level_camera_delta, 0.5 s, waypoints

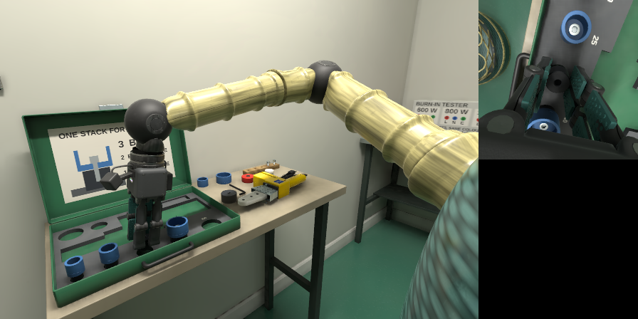R -205 287 451, -14 99 -10, -61 -1 79, 29. Base. Camera 1142, -1 28 96, 100 2 0

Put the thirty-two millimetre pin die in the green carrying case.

R500510500500500500471 B500500500
